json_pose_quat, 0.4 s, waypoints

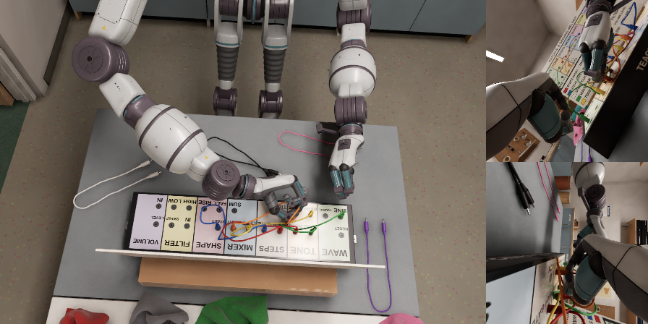R 685 157 89, 57 64 -52, -68 72 15, 0, tips 21 48 133, 28 68 134, 9 55 79. L 642 282 122, 79 25 -56, -61 41 -68, 0, tips 24 -46 133, 27 -71 135, 9 -54 93. Base. Camera 1063 -10 1194, -43 0 -90, -5 100 3
{"right": {"position": [0.685, 0.157, 0.089], "rotation": [0.428, -0.289, 0.822, 0.239], "gripper": 0.000, "thumb": [0.021, 0.048, 0.133], "index": [0.028, 0.068, 0.134], "middle": [0.009, 0.055, 0.079]}, "left": {"position": [0.642, 0.282, 0.122], "rotation": [0.445, -0.523, 0.710, -0.153], "gripper": 0.000, "thumb": [0.024, -0.046, 0.133], "index": [0.027, -0.071, 0.135], "middle": [0.009, -0.054, 0.093]}, "base": [0.000, 0.000, 0.000]}

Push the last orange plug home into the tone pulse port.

{"right": {"position": [0.686, 0.156, 0.084], "rotation": [0.428, -0.292, 0.822, 0.235], "thumb": [0.027, 0.065, 0.123], "index": [0.031, 0.052, 0.125], "middle": [0.009, 0.055, 0.080]}, "left": {"position": [0.644, 0.282, 0.122], "thumb": [0.024, -0.045, 0.134]}}
